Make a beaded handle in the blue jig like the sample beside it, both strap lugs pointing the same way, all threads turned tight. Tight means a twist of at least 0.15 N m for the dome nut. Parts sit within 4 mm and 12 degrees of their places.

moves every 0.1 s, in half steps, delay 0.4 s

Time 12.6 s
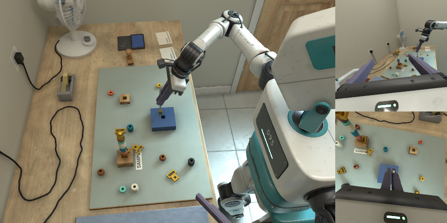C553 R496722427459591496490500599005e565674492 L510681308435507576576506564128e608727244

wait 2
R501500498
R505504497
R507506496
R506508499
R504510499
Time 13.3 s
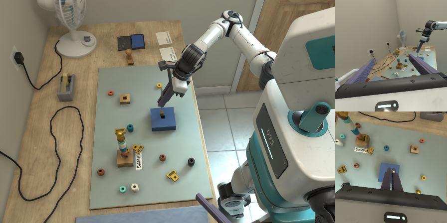C553 R497722427459591495490500599005e565674492 L510681308435507576576506564128e608727244

R502510500
R500510500
R500510500
R500510500
R500514502
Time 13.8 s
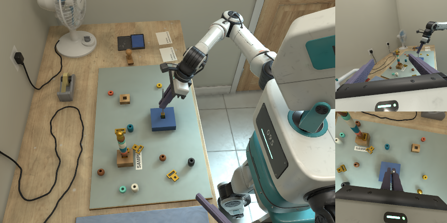C553 R498725426459591495490500599005e565675492 L510681308435507576576506564128e608727244

R499512502
R500510502
R500508502
hold
hold
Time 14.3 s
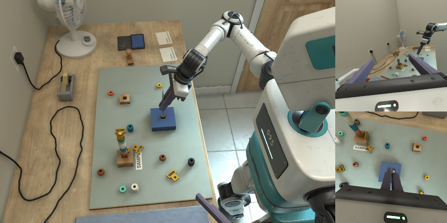C553 R498728426460591495490501599005e566675492 L510681308435507576576506564128e608727244

R499500502502500500540
hold
L500500500
hold
hold
R500500498
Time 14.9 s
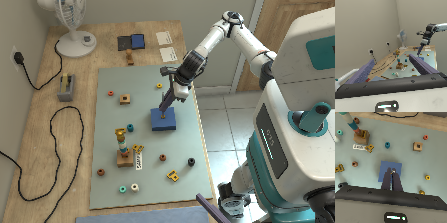C553 R498729426460591495489501599005e566675492 L510681308435507576576506564128e608727244

hold
hold
hold
hold
hold
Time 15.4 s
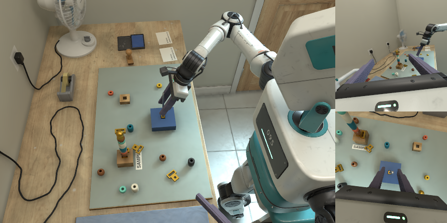C553 R498729426460591496490500599045e566675492 L510681308435507576576506564128e608727244

hold
hold
hold
hold
hold
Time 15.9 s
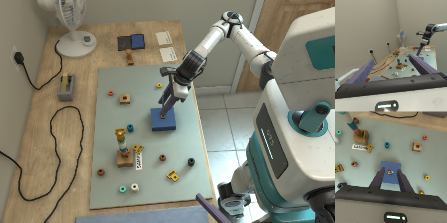C553 R498729426460591496490500599045e565675492 L510681308435507576576506564128e608727244

hold
hold
hold
hold
hold
hold
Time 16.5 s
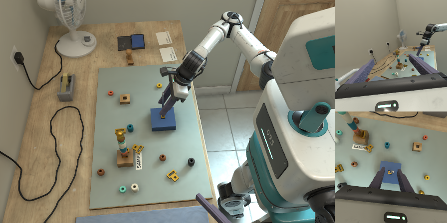C553 R498729426460591496490500599045e565675492 L510681308435507576576506564128e608727244

hold
R524488505
R545474506500498500500
R554466494500494500500
R551468474501488498500
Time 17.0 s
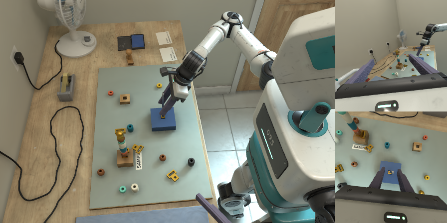C553 R498729426460591496490500599045e565675492 L510681308435507576576506564128e608727244

R534482443501480498500
R515496414501474496514e425494470 Le502500500
R499510400501474496500
R490518396501474498500
R490524396499476496500
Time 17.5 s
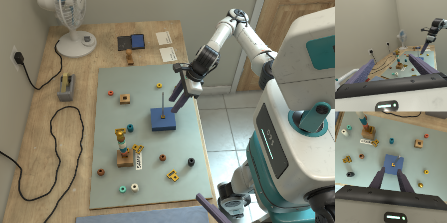C553 R510721420460592492480500598045e567674493 L510681308435507576576506564128e608727244

R492524395499476496500
R494528397500476498500e423510426
R495532399500476500500
R498536402500476498500
R501538409500476498500
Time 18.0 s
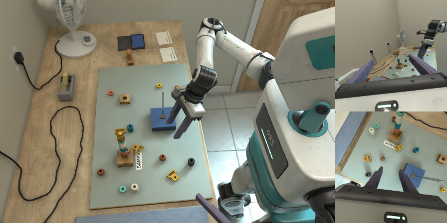C553 R509726392467593485457500590059e540675476 L510681308435507576576506564128e608727243

R501536434500480500500
R502532463500484500500
R500522484500490500500
R501514494500494498500
R500506498
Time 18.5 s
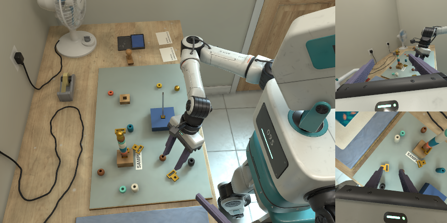C553 R508736367472594479439499579059e525680456 L510682308435507576576506564128e608727244

hold
hold
hold
R502508489
R503518479500502502500
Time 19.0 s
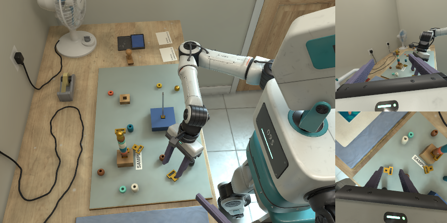C553 R508740365474594478434500576059e525682455 L510681308435507576576506564128e608727244

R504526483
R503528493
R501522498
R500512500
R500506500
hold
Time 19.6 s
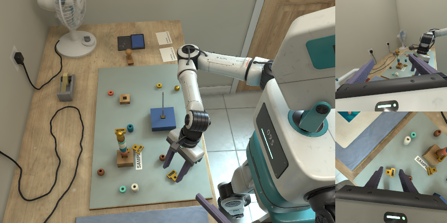C553 R509744362474594478435499576059e523685451 L510681308435507576576506564128e608727244

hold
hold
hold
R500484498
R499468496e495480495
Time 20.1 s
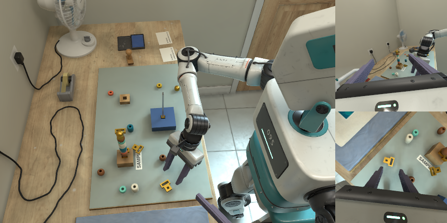C553 R509747361473594478435499576059e524686451 L510681308435507576576506564128e608727244

R499468494500502498500e495478495 Le495506503
R497476495e495484495
R497486497
hold
R500498498
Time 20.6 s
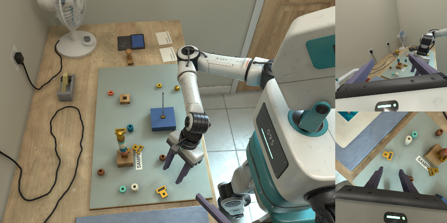C553 R509742361473594478435499576059e523683450 L510681308435507576576506564128e608728244

hold
hold
hold
R488498484500506500500
R475496465500514500500
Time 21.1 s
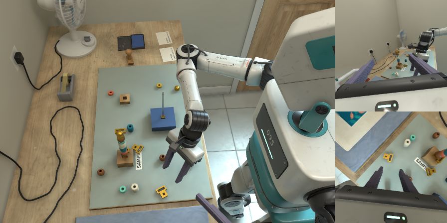C553 R508739360474594478436500577059e522682450 L510681308435507576576506564128e607728244

R468494450500518500500
R465492447500520502500
R473494457499516502500
R483502473498510500500
R491508488
R497508495500502500500
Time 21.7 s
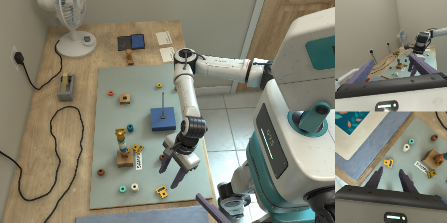C553 R503739352472594481445500583059e518681437 L510681308435507576576506564128e607728244

R500504498
R500502500
hold
hold
R498520499
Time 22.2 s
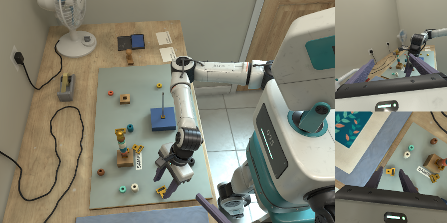C553 R499739346471594483451500587059e517682433 L510681308435507576576506564128e607728244

R498538499
R500534498500502500500
R500520498
R502510500
hold
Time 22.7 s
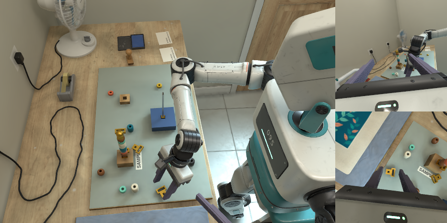C553 R499744346471594483451500587059e518684433 L510681308435507576576506564128e607728244

hold
R500500500500500500460
R500500500500500500460
R500500500500500500460
hold
R500500500500500500460
R500500500500500500466
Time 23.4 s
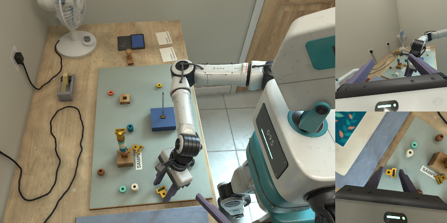C553 R499747346470594483451500587059e518685432 L510681308435507576576506564128e607728244

hold
hold
hold
hold
R499496502
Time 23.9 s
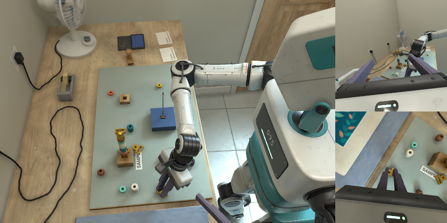C553 R499747346470594483451500587000e518686432 L510681308435507576576506564128e607728244

R499476513
R500454525500502500500
R499442548500506500500
R499436568500508500500
R500438578500508500500
R498442581500508500500
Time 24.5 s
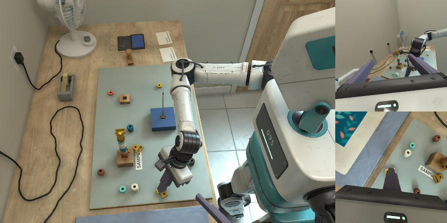C553 R499741349470594483452500588000e518683435 L510681308435507576576506564128e607728244

R497444583502510500500e526466568
R499444582502510500500
R499444582502512500500
R499444582501512498500
R499444582500512498500
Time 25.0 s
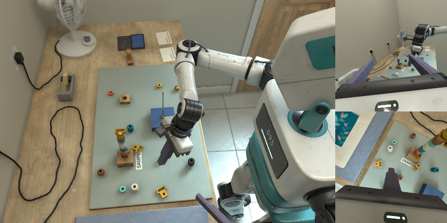C553 R499724370468594486459500591000e524674454 L510681308435507576576506564128e607728244

R499444582500512500500
R497446583502514500500
R497448585502514500500
R498450587502514500500
R498456589502514500500
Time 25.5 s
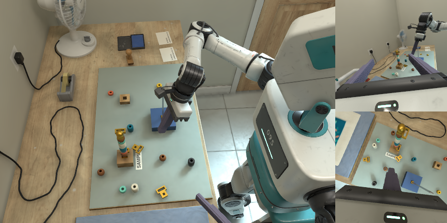C553 R498709393467594489469501595000e535669471 L510681308435507576576506564128e608728244

R498468587500514500500
R499480582500512500500
R499494566502508500500
R498506544502506500500
R498508525
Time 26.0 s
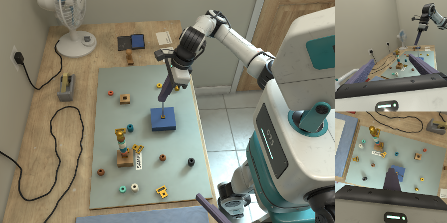C553 R498695419466594494484501599000e549666483 L510681308435507576576506564128e608728244

R499506515
hold
hold
hold
hold
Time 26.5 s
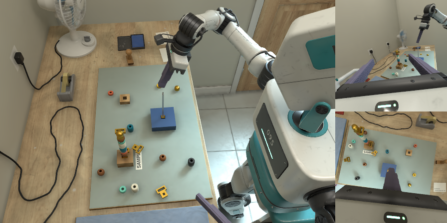C553 R498696428466594495487500599000e556668488 L510681308435507576576506564128e608728244

hold
R490498476500496500540e483488490
R480498449500492500540e459488475
R478508423500486500540e444496464
R484522407500482500540e440498456
R491532401500482500540
R499538400500482500538
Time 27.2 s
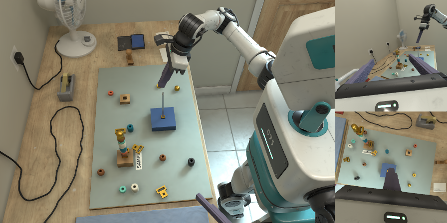C553 R496696425466594495485500599000e552666485 L510681308435507576576506564128e608728244

R503542401498484500500
R506542402498486500500
R508544404498488500500
R508546404498488500500
R509548406500490500500
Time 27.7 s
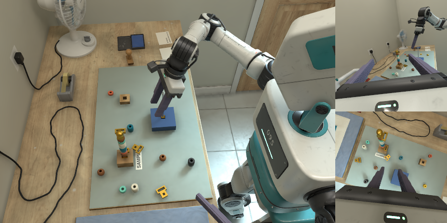C553 R493704399468594490469499595059e536667471 L510681308435507576576506564128e607728244

R509548407500492502500
R510554409499492502500e468518432
R510558411498492500500e472518433
R508564422498492500500
R507566435498494500500
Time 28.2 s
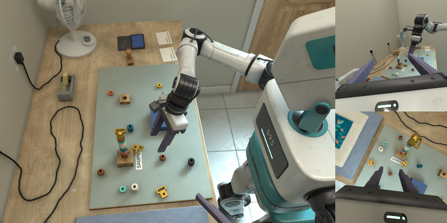C553 R496718370469594487459499591059e523672452 L510681308435507576576506564128e607728244

R505558458498494500500
R503544479500494500500
R500528492500496500500
R499516496
R500508500
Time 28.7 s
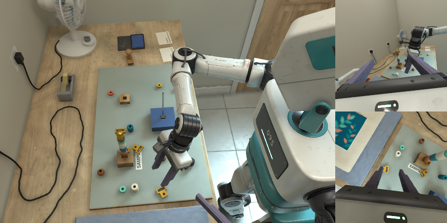C553 R498734351470594484453500588059e518679436 L510681308435507576576506564128e607728244

hold
hold
R504508489
R506518480
R505526485
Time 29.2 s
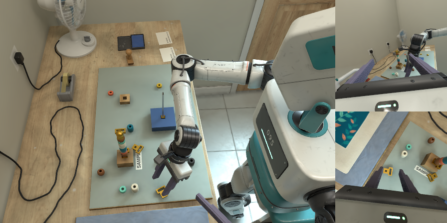C553 R498740349470594484451500587059e518681435 L510681308435507576576506564128e607728244

R501528494
R500522498
R500514500
hold
hold
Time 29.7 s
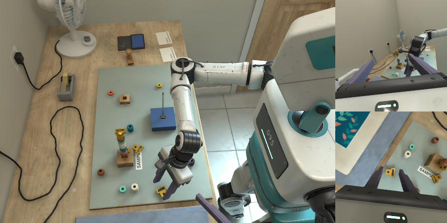C553 R499744346470594484451500587059e517684432 L510681308435507576576506564128e607728244

hold
R500500500500498500460
R500500500500498500460
R500500500500500500460
hold
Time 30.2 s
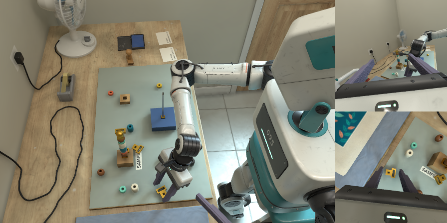C553 R499746346470594483451500587059e518685432 L510681308435507576576506564128e607728244

R500500500500500500460
R500500500500500500477
hold
hold
hold
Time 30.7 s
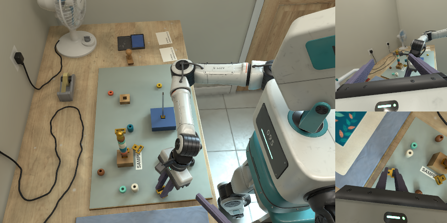C553 R499746346470594483451500587017e518685433 L510681308435507576576506564128e607728244

hold
R501486506
R500464516500502500500
R498446537500504500500
R500438560500506500500
R499438574500508498500
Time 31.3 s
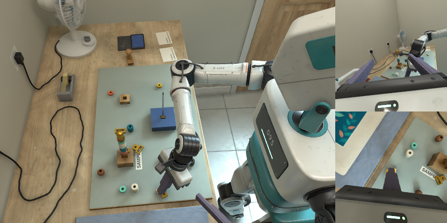C553 R499744347470594483451500587000e518684433 L510681308435507576576506564128e607728244

R498440579500510498500
R498442581500510500500
R499444582502510500500
R499444582502512500500
R499444582502512500500e537468563
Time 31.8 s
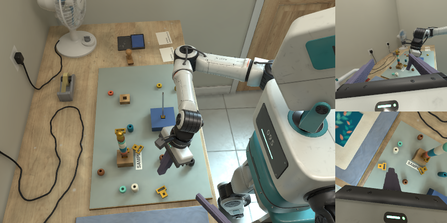C553 R499729363469594484456501590000e521677448 L510681308435507576576506564128e607728244

R497444583502512500500
R497444583500512500500
R499446582500514498500
R499446584501514498500
R498448587502514500500
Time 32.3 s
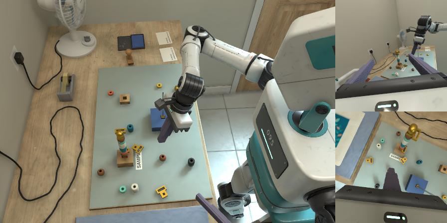C553 R498713386467594488466500594000e531669466 L510681308435507576576506564128e608728244

R498452589502514500500
R498462589502514500500
R496476587500512500500
R497488575500510500500
R498502554502506500500
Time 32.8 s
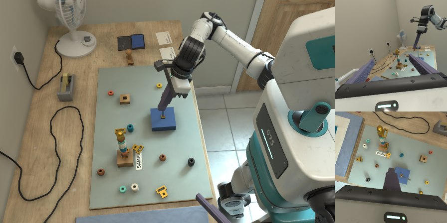C553 R498697412466594493480501598000e544666479 L510681308435507576576506564128e608728244

R500506533502504500500
R498506519
R500504510
hold
hold
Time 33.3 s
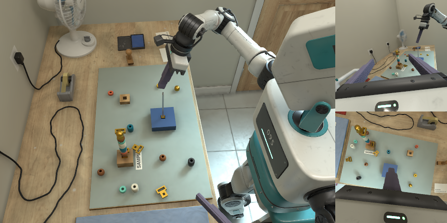C553 R498696428466594495487501599000e556667487 L510681308435507576576506564128e608728244

hold
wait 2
R499502471500496500540
R499504443500492500540
R499514418500488500540e451488466
R500524402500486500540
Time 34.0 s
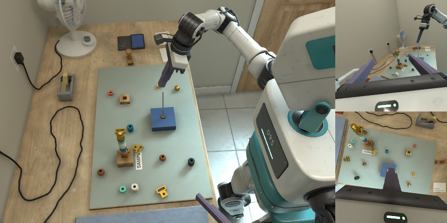C553 R498696429466594495487500599000e557668488 L510681308435507576576506564128e608728244

R503532397500484502540
R503538397500484500500
R501542399498484500500
R501546399498484500500
R504548403498486500500
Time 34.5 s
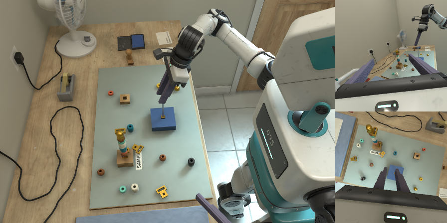C553 R497701406467594492475500597059e542666477 L510681308435507576576506564128e607728244

R502548403498486500500
R502552405500486500500
R502554405500488500500e462514425
R501556407498488500500
R502558411498490500500
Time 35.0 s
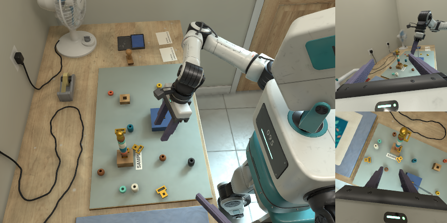C553 R498713381468594488463500593059e527670459 L510681308435507576576506564128e607728244

R502566419498492500500
R500570430499494502500
R500562455499496502500
R501548477498498500500
R500530492
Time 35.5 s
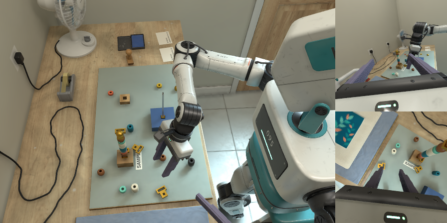C553 R499729355470594484453500588059e518676438 L510681308435507576576506564128e607728244

R500516498
hold
R498502500
hold
hold
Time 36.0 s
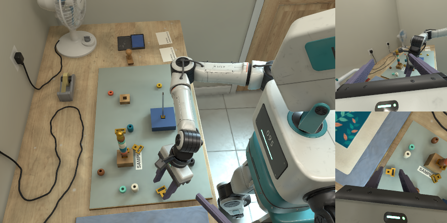C553 R499742346470594483451500587059e517682433 L510681308435507576576506564128e607728244

R500520500
R500538500
R500534500
R500520500
R500510500
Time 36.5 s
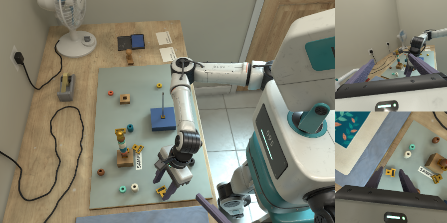C553 R499744346470594483451500587059e517683433 L510681308435507576576506564128e607728244

hold
hold
R502500500500500500460
R500500500500500500460
R500500500500500500460
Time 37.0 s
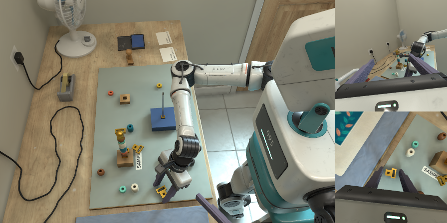C553 R499750346470594483451500587059e518686433 L510681308435507576576506564128e607728244

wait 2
R500500500500500500460
R500500500500500500490
R500500500500500500490
R500496502500500500490
R499472515
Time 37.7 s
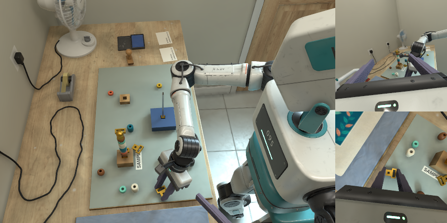C553 R499750346470594483451500587038e518686433 L510681308435507576576506564128e607728244

R499448531500502500500
R499434556502504500500
R499430574502506500500
R499430584500508500500
R498434587500510500500e528462576
R496436589502512500500e531464573
R496436589501512498500e537468569 Le504496501
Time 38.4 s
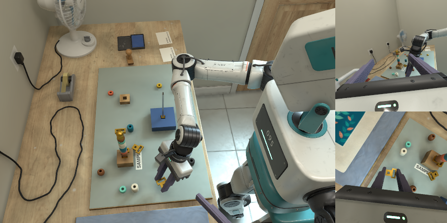C553 R498738355469594484453500588038e520680443 L510681308435507576576506564128e607728244

R499438591501512498500e543470570
R497438591502512500500
R497438591502514500500
R497440593500514500500
R497444593500514500500
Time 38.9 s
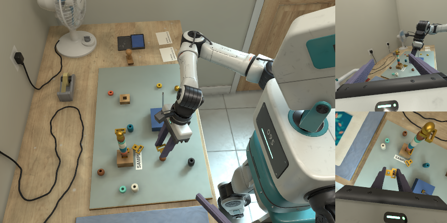C553 R498720380468594487462500592038e530670464 L510682308435507576576506564128e608728244

R498448595502516500500
R496458597502518500500
R498470595502516500500
R498488579502512500500
R498502554500510500500
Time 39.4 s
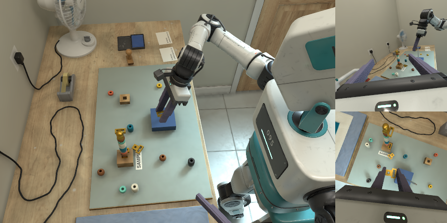C553 R497703406467594491474501597038e544666479 L510681308435507576576506564128e607728244

R498508533
R498506517
R499504506
hold
hold
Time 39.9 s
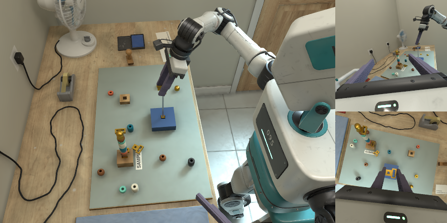C553 R497699427466594495486500599038e556668487 L510681308435507576576506564128e607728244

R500500500500502500500
hold
hold
hold
R500504498
